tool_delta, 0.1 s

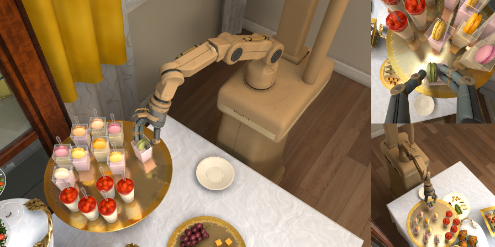R -122 864 596, -38 86 -33, -65 0 76, 24, tips 0 -20 123, 10 18 123, -10 18 124. Camera 1242, 0 79 61, 100 0 0

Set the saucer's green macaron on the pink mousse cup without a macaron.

R500500497500500500502t500498500i500502500m500503500
